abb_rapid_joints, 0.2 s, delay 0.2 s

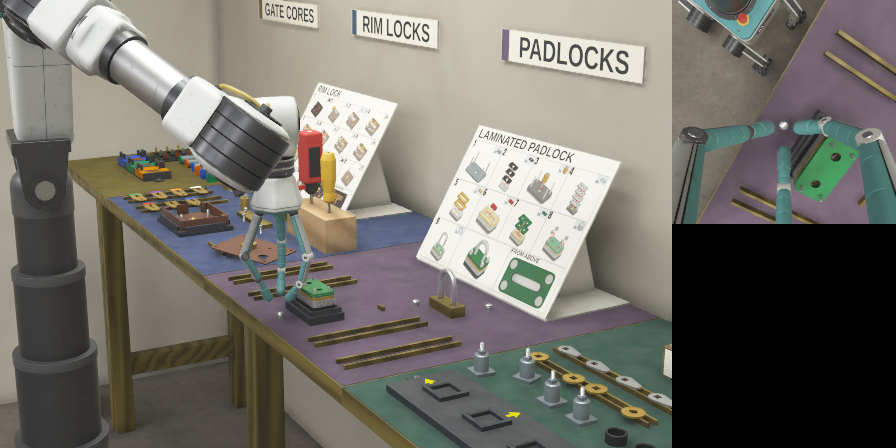R joints 49 54 -84 136 53 -87 74, 360 -162 46, 0 1 -100, 99 13 0, 24, tips 0 -19 200, 16 9 199, -16 9 200. Torso joints 495. Base. Camera -129 -1791 628, 33 91 -26, 94 -34 -1
MoveAbsJ [48.8,54.3,-84.3,135.8,53.0,-87.2,73.8], vmax, fine, tool0;
g_MoveTo 24.4;
Set_thumb [0.0,-18.6,199.8];
Set_index [16.2,9.3,199.5];
Set_middle [-16.0,9.3,199.7];
Set_torso [495.2];
Set_base [0.0,0.0,0.0];

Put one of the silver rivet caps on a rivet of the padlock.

MoveAbsJ [47.4,53.2,-87.0,132.4,49.8,-84.5,73.3], vmax, fine, tool0;
g_MoveTo 24.3;
Set_index [16.6,8.9,200.0];
Set_middle [-15.7,9.8,200.0];
